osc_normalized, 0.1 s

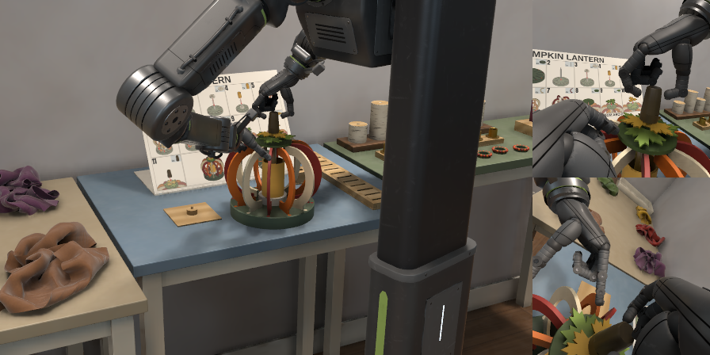R 354 -20 1033, -1 0 -100, 56 83 0, 19, tips 13 17 90, 14 62 92, 5 36 62, -8 33 54, -18 33 49. L 317 54 991, -13 -79 -60, -93 31 -21, 55, tips 13 7 104, 13 -86 105, 5 -36 62, -8 -33 56, -18 -33 50. Base. Camera -823 1020 1472, 71 -61 -35, -65 -76 1

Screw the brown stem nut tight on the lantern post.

[-0.008, 0.000, 0.004, -0.001, 0.000, 0.098, 0.52, 0.000, 0.000, 0.000, 0.000, 0.000, 0.000, 0.000, 0.000, 0.000, 0.000, 0.000, 0.000, 0.000, 0.000, 0.000, 0.000, 0.000, 0.000, 0.000, 0.000, 0.000, -0.37, 0.000, 0.000, 0.000, 0.000, 0.000, 0.000, 0.000, 0.000, 0.000, 0.000, 0.000, 0.000, 0.000, 0.000, 0.000, 0.000, 0.000, 0.000]
